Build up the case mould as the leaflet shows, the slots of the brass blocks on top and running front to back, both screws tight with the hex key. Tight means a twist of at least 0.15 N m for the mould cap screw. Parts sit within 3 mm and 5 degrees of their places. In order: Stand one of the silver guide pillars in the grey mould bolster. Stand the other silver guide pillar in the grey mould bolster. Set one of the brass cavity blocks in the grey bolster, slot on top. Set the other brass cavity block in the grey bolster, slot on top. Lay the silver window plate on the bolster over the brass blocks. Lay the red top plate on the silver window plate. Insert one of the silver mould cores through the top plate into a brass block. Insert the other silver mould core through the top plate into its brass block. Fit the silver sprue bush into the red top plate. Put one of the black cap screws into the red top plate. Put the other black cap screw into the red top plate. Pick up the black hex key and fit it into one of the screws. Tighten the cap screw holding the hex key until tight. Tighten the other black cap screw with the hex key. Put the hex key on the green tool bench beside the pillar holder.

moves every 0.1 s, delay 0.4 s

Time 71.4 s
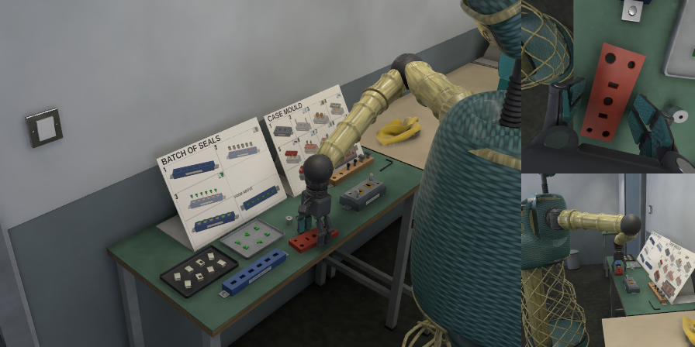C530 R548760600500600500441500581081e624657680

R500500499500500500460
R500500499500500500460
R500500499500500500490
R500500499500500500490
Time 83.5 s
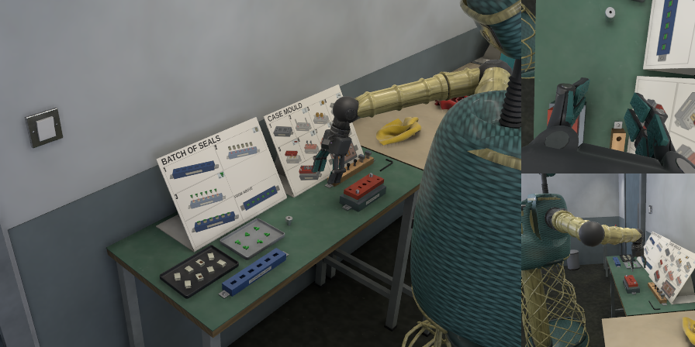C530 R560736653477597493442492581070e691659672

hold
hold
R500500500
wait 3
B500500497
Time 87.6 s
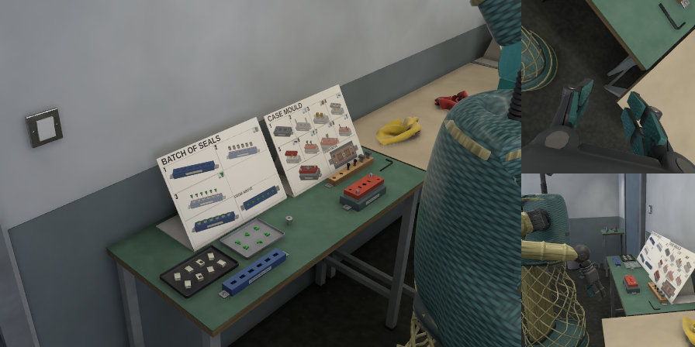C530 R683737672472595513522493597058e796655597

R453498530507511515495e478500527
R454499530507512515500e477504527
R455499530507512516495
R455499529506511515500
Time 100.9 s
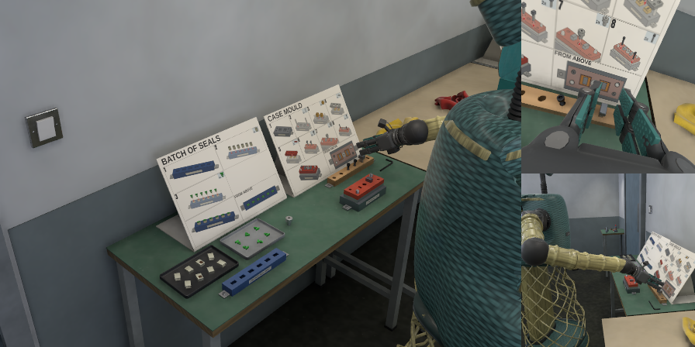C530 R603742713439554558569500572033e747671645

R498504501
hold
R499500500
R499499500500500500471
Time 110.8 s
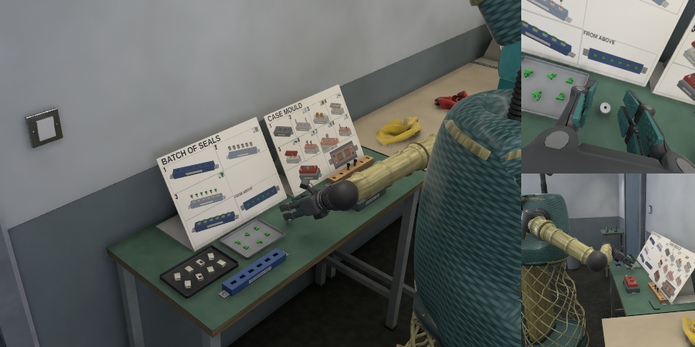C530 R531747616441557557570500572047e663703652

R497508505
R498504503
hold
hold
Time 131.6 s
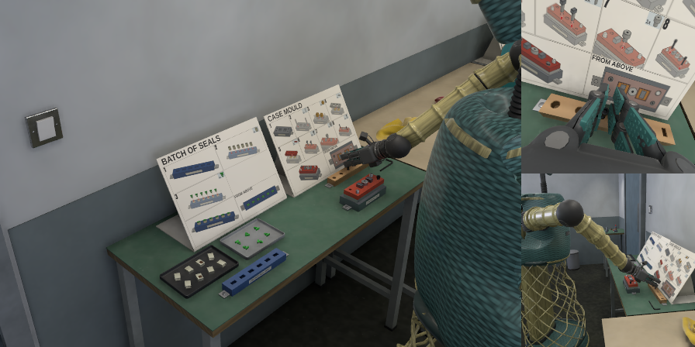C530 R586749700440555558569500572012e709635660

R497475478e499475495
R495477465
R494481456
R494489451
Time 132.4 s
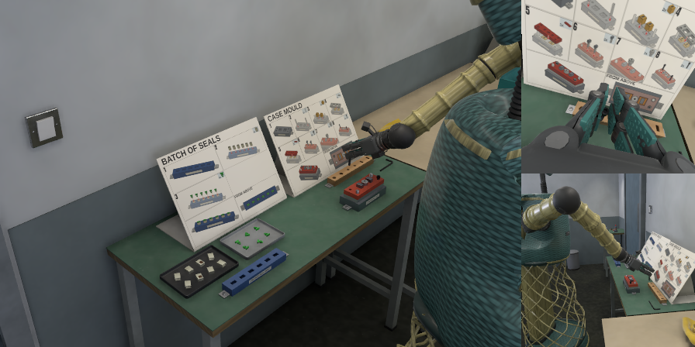C530 R585733686440555558569500572012e709622657

R495503461499500500500e484506504
R497506474e487508503
R498507485e492508503
R498505494e495505502
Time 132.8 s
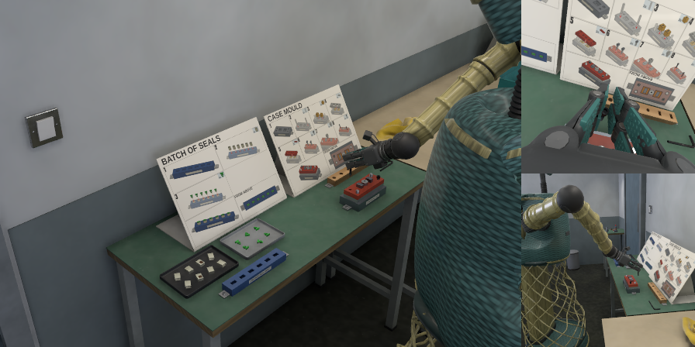C530 R582731664440555558569500572012e704621658

R499502498e499501501
R500500499e501500500
hold
hold
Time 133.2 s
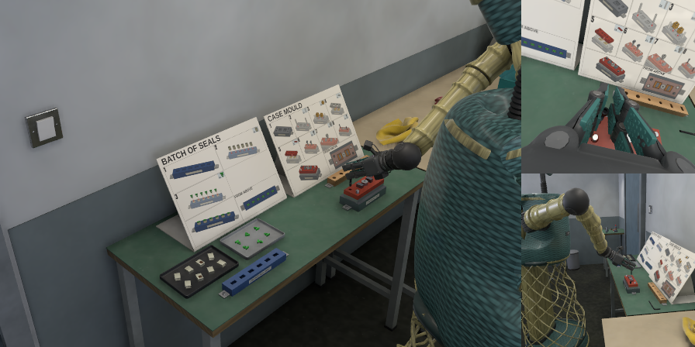C530 R581733652440555558569500572012e698624659

hold
R500501500
R500504500
R500505500
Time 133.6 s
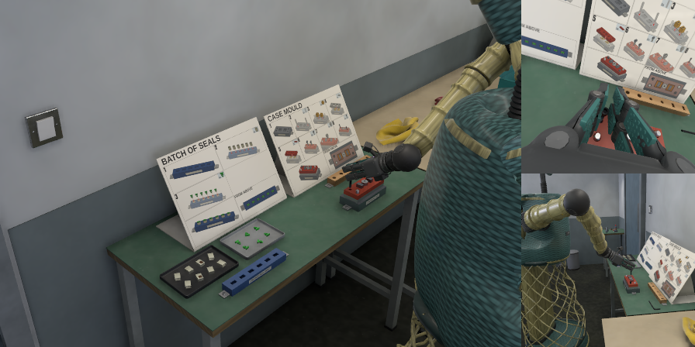C530 R581734651440555557569501572012e698625659

R500506500501500501500
R500506500
R500505500500500500500
R500505500
R500506500
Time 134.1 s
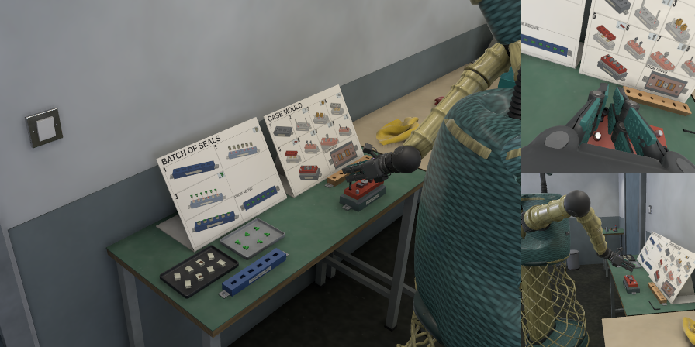C530 R581735651440555557569501572012e697626660

R500506500
R500505500
R500505499
R499505499
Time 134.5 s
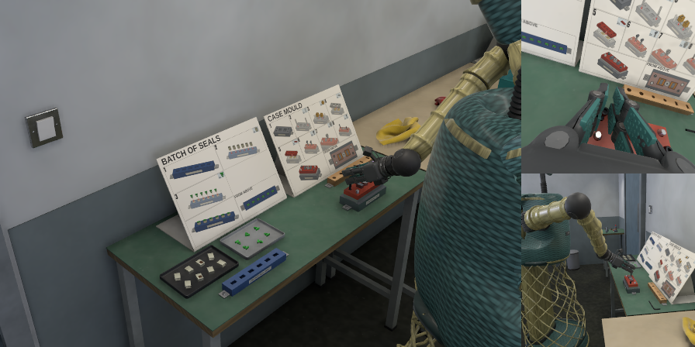C530 R581738651439555558569501572012e697628660

R499505499
R500506500
R500506500
R500504500
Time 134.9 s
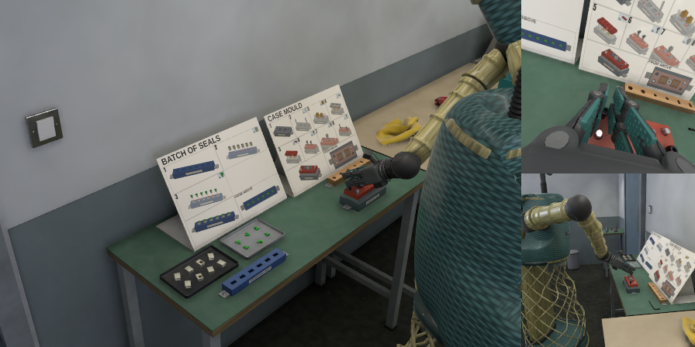C530 R581741651439555558569501572012e697631661

R500502499
hold
hold
R499500500500500500514
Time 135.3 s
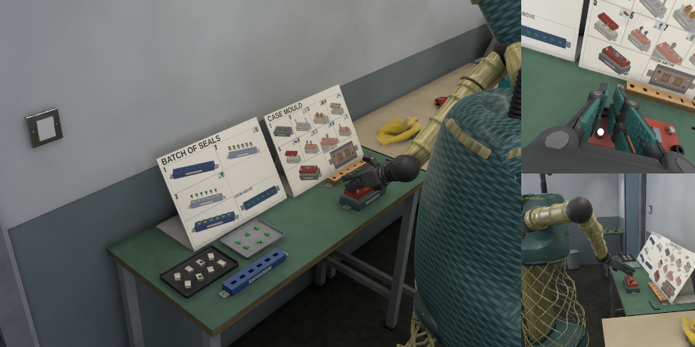C530 R581743652439555558569501572012e696633661

hold
R500499500
hold
hold
hold
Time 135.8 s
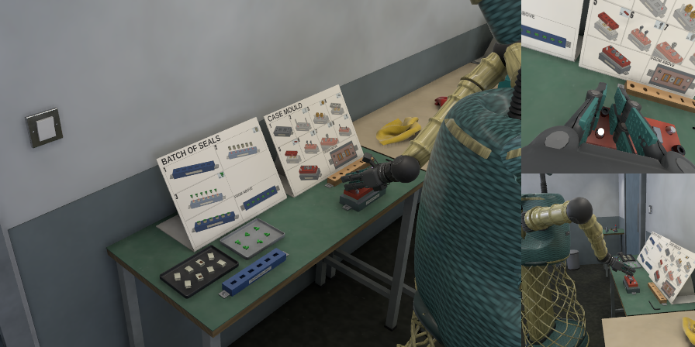C530 R581743652439555558569501572024e696633661

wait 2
R500493499e500492499
R500486500e502485498
R502483504499503499500
R507486510497506498500
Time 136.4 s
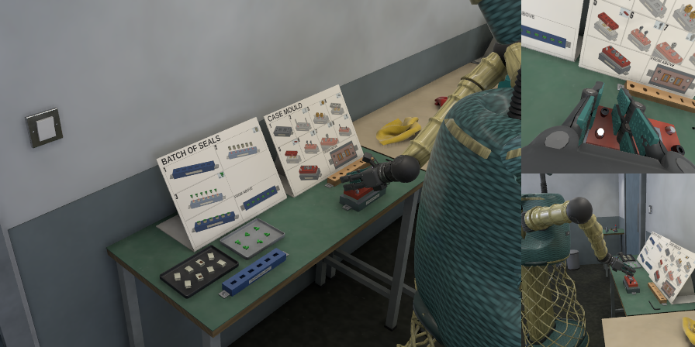C530 R581743652439555558569501572026e696633661

R515491522493512496500
R523496532489518495500
R526499537487522494500
R527500539486523493503e502474493
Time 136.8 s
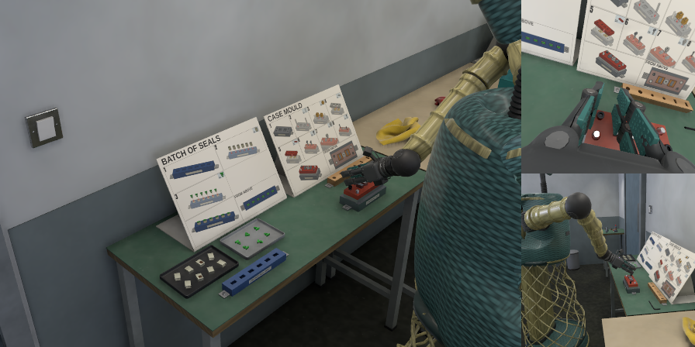C530 R582738653442556559571501570026e697628660

R527500538486523493500e499475493
R526500537486523494500e499480494
R525500534485523495500
R524500532485524496500
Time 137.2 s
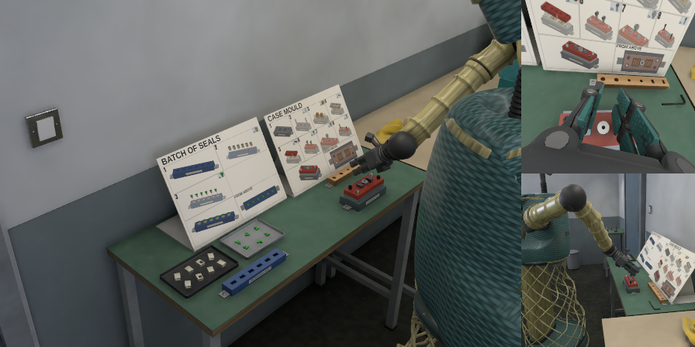C530 R592736667463569561588505548026e701620658

R521500530485524498500
R519501527485523500500
R518500524485523501500
R517501522485522502500
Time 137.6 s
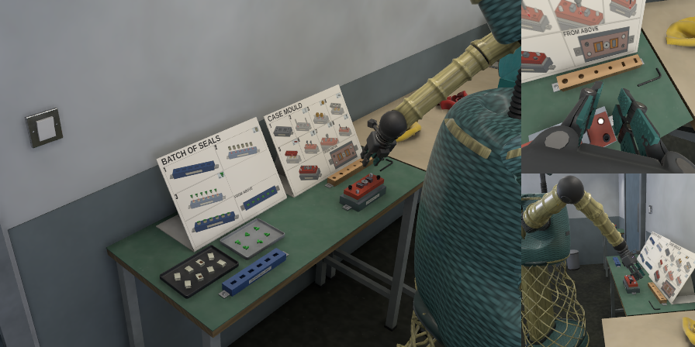C530 R603736682488584553599504515029e702611655

R516504523485522503500
R517507524486522503500
R517511523488520503500
R516514522490516503500
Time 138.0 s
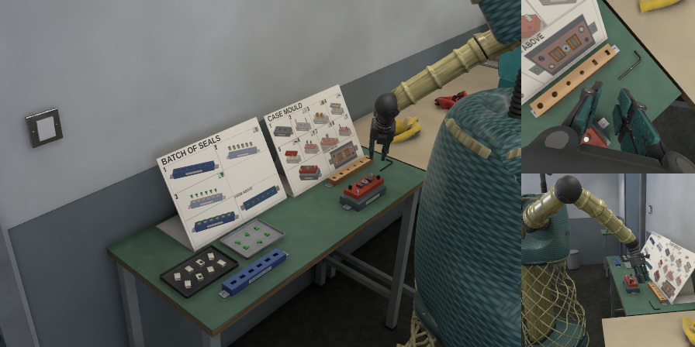C530 R612737694503594534598504479029e704611655

R515517521492513503500
R514520519494511503500
R512522518496509503500
R512522518497507503500
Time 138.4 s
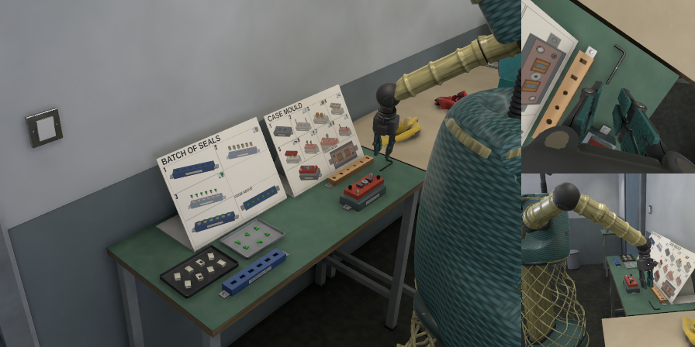C530 R619741704506599513586502449029e708618656

R511520515497506502500
R509515512498505502500
R504508507
hold
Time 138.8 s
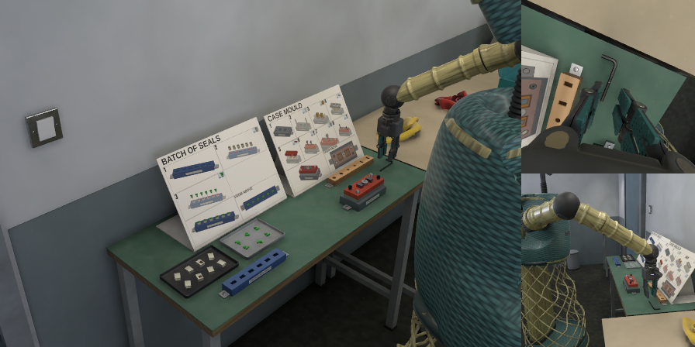C530 R625750713502600503577500436029e710628658

hold
hold
hold
hold
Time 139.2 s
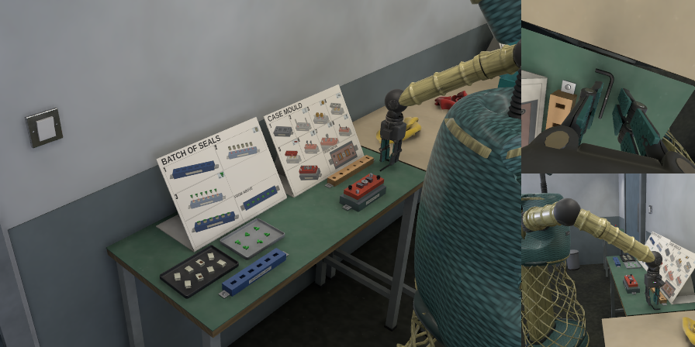C530 R628756717500600500574500432029e711634659

R500505500500500500496
R500511500500500500491
R500513500
R500511500
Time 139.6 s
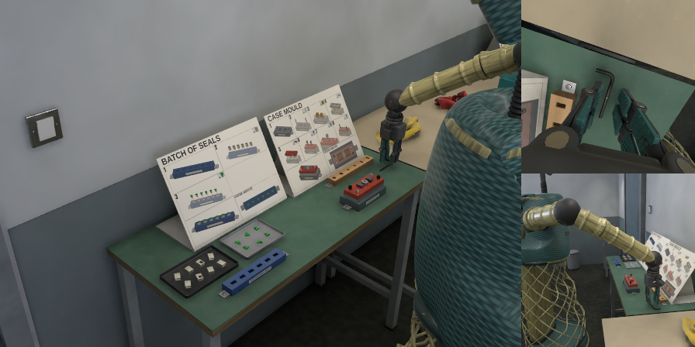C530 R628755717500600500574500432029e711634659

R500508500
R500504500
hold
R500501499500501500500
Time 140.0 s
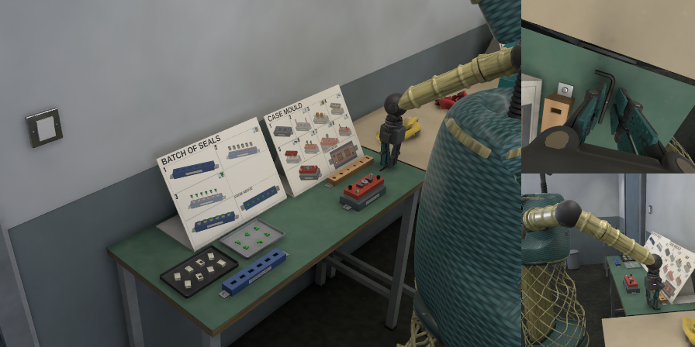C530 R628760717500600500574500432020e710636659

R500501499500501500493
R500501500500500500500
hold
hold
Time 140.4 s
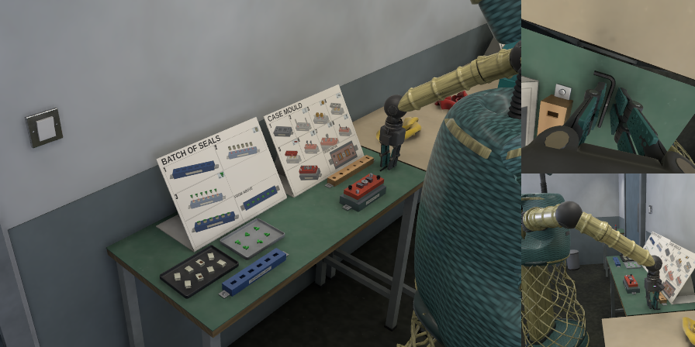C530 R628761717500600500574500432020e710637660

R499501499500500500494
R500501499500500500494
hold
hold
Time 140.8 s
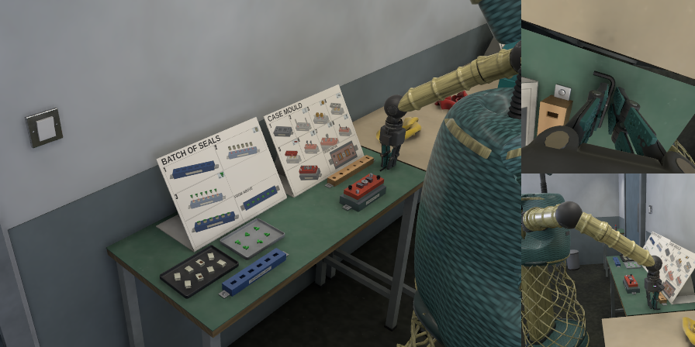C530 R628761717500600500573500432013e710637660

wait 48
R499495500
R499488499
R498477494502498498500
R496467488505496496500
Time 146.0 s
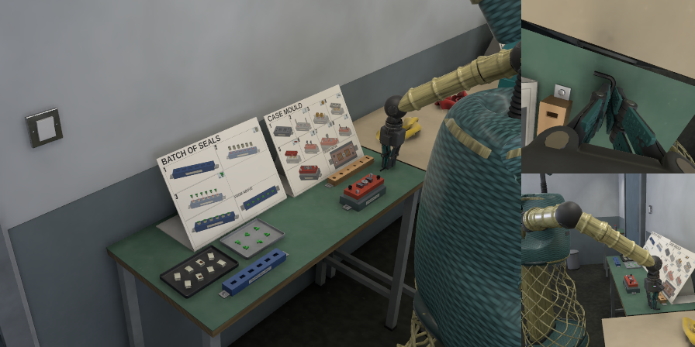C530 R628761717500600500573500432007e710637660

R494458483507494494500
R493455479509493493500
R493460479511491493500e498463491
R493468480512490492500e495469492
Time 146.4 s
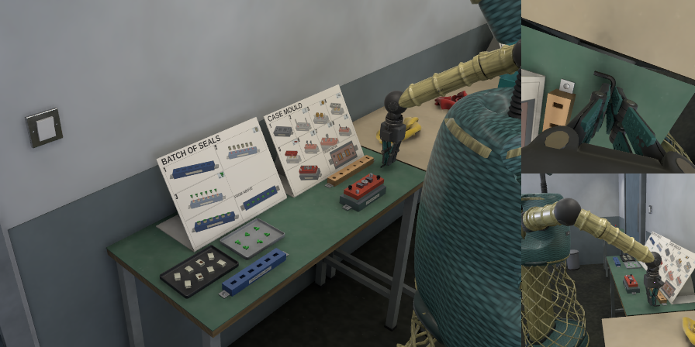C530 R628755716502600502575500434007e711634659

R493478482512490492500e490473494
R493485484513491493500
R494491485513491493500
R495494486513490493500
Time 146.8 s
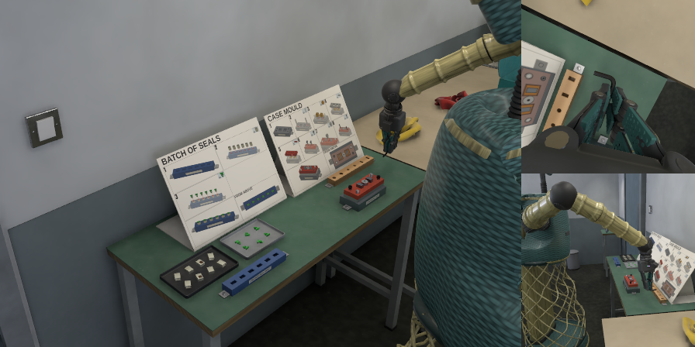C530 R625737707510598518582502443007e711617655

R496497487514490494500
R495499487514490494500
R495499487514491494500
R494499487514491495500
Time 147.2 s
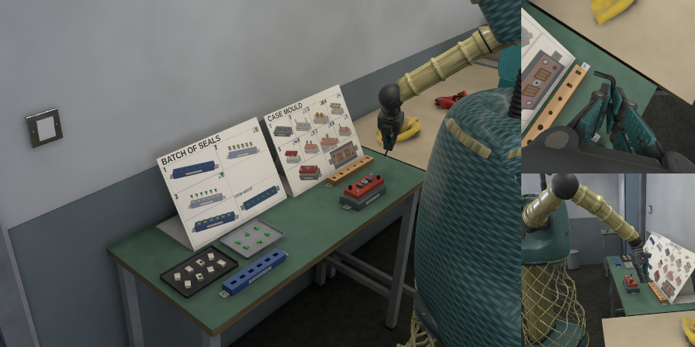C530 R622731700516591538590503456007e706607653

R495499487514490496500
R495499487515490497500
R496499487515491497500
R495499487515491497500
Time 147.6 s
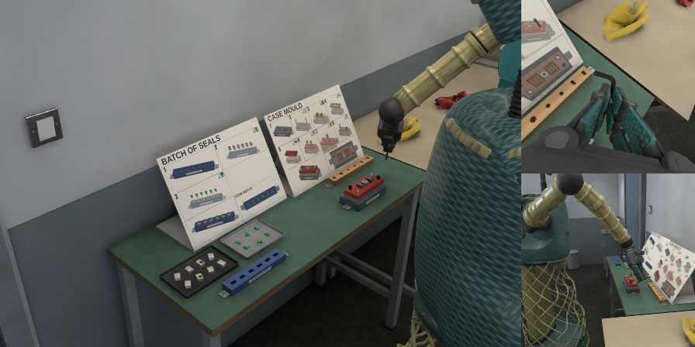C530 R621731695516579559595503470007e699602652

R495499487515490498500
R495500487515490499500
R495500487515491499500
R495500486515491499500
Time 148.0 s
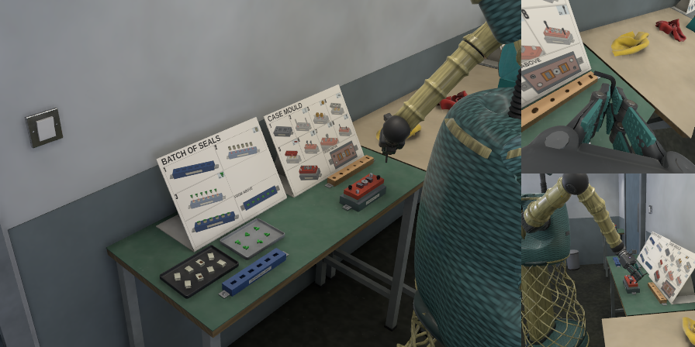C530 R618730689509563577599503485007e691602653

R494499485515490500500
R494499485516490500500
R494499484516490501500
R493500482515490501500
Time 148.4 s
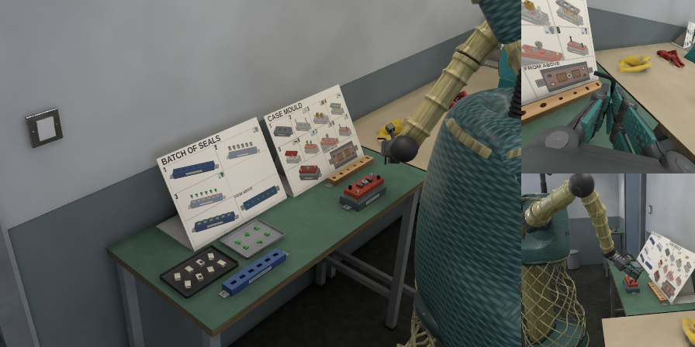C530 R616730684498545589600503501007e684605655

R492500478515491501500e480526506
R492500476515491502500e490534508
R493500477513492503500e498535508
R495500481511493503500e502531507
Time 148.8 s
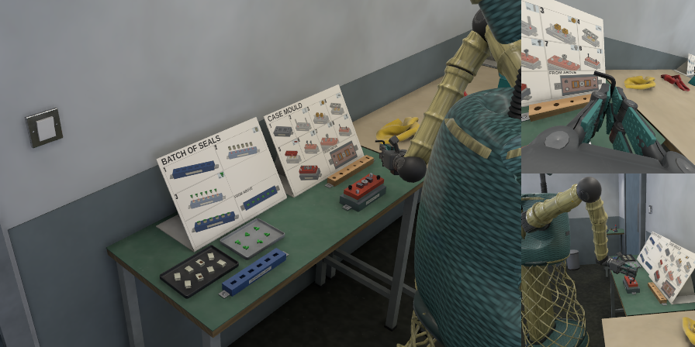C530 R613729677483524596599502517007e675611657

R497500488e502519504
R499500496503499500500
R499500500
hold
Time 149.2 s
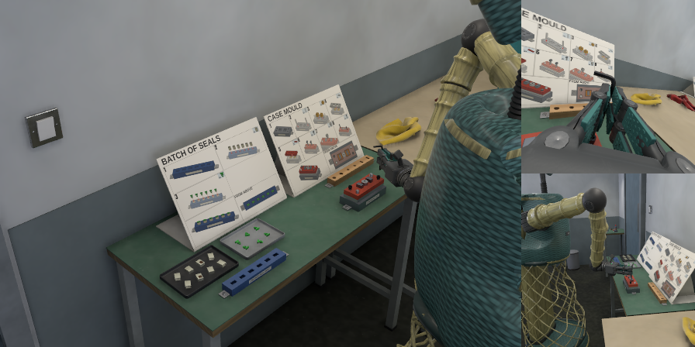C530 R610729667470504595595501530007e670623659

hold
hold
R500505500500499500500e505506502
R501509501499498499500e510511502
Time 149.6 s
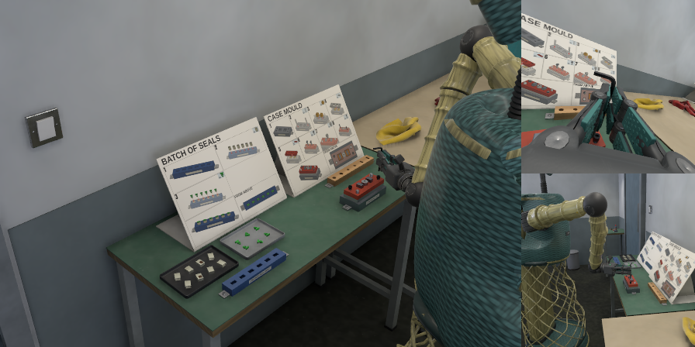C530 R609729665468500595595500532007e670628660

R501510501e513513503
R500507500e513513503
R500504500e508508502
Re500502500
hold
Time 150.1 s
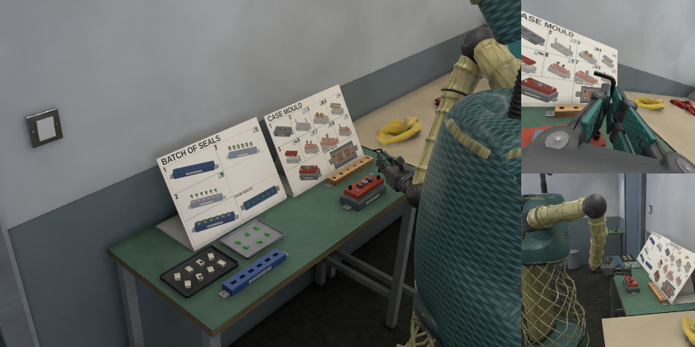C530 R609731665467500594594500533007e672631661

hold
R500499499
hold
hold
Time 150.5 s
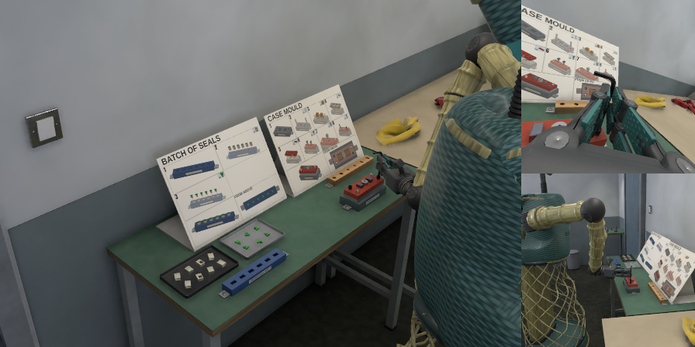C530 R610733665466501594594500534007e675634662

R500499499
hold
hold
hold
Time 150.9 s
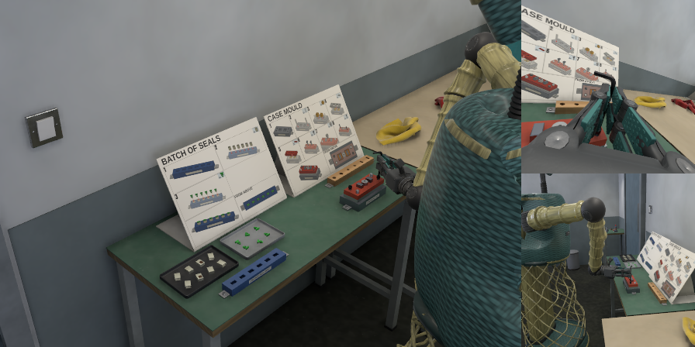C530 R610733665466501594594500534007e675634662

R500501500e505503501
R500502500e508508501
R500503500e511509502
R500503500e513510502
R500503500e512512501
R500504500e512512501
R500500500e499497500
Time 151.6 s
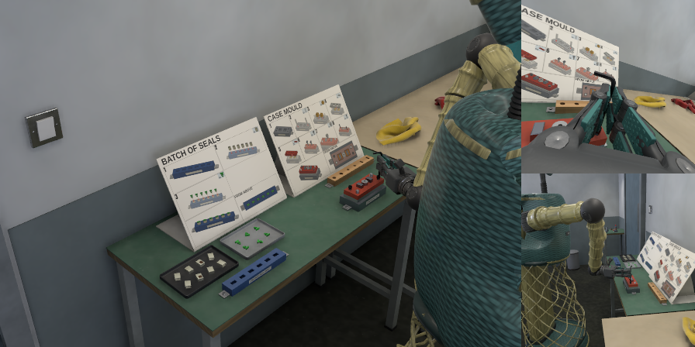C530 R610733665467501594594500534007e677635662

hold
hold
hold
hold
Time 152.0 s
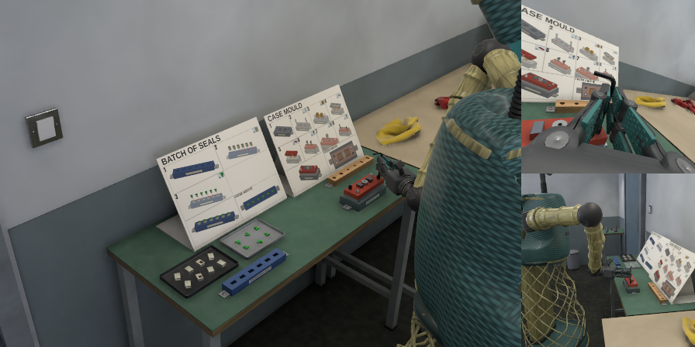C530 R610734665467500594594500533007e682640663

hold
hold
R499499499e506505500
R498499500e511506501
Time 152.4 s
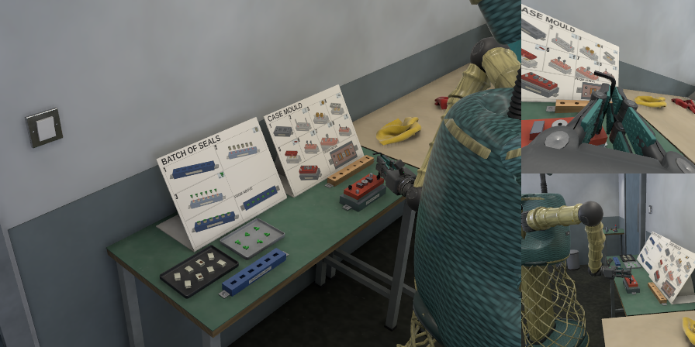C530 R610734665466501594594500534007e680638663

R499501500e511508501
R500502500e511508501
R500503500
R500503500
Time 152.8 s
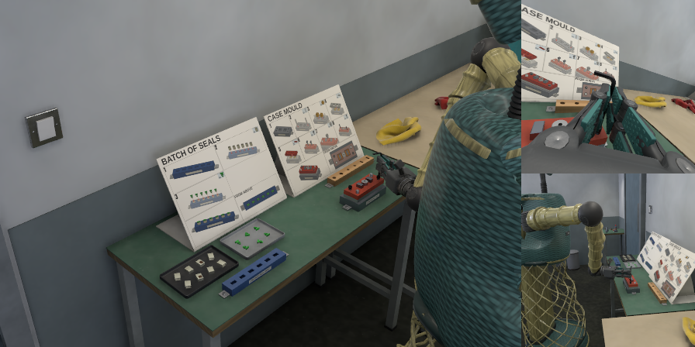C530 R609734665466501594594500534007e681639663

hold
hold
hold
hold
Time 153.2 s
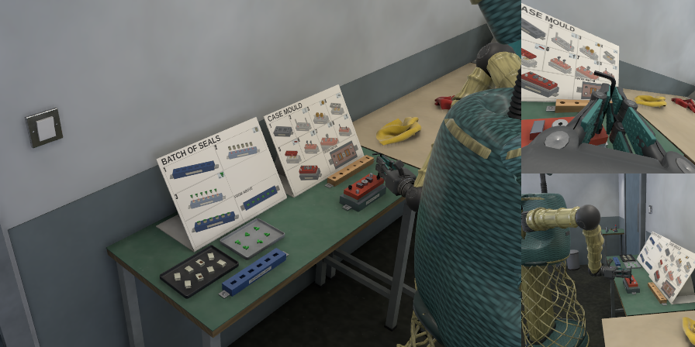C530 R609735665467501594594500534007e685642663

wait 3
R499500500500500500527
hold
hold
R500500500
R501500498500499500504
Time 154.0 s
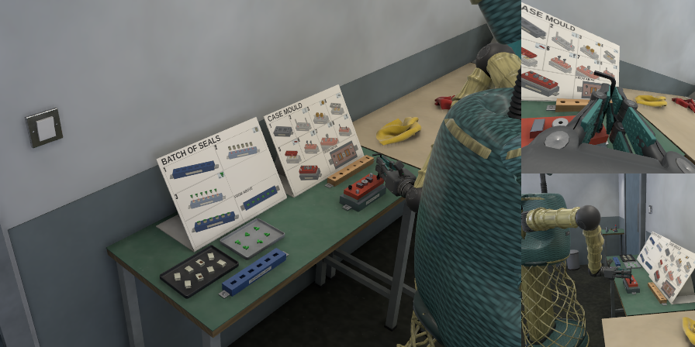C530 R609735665466501594594500534007e685642663

R504499489500499499500
R506497482498498496500
R503491485495492490500
R500485491492487484500
